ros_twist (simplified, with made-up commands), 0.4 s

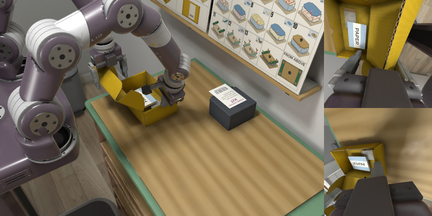R 455 -74 86, -1 42 -91, 4 -91 -42, 0. L 325 68 159, 0 -1 -100, -100 -3 0, 94. Base. Camera 56 -812 814, 34 66 -67, 86 -51 -6

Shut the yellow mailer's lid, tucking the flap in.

right_twist: {linear: {x: 0.000, y: 0.000, z: 0.000}, angular: {x: 0.00, y: 0.00, z: 0.00}}
right_gripper: {position: 0.000}
left_twist: {linear: {x: 0.195, y: 0.008, z: 0.055}, angular: {x: 0.00, y: 0.00, z: 0.00}}
left_gripper: {position: 0.094}
cmd_vel: {linear: {x: 0.000, y: 0.000}, angular: {z: 0.000}}
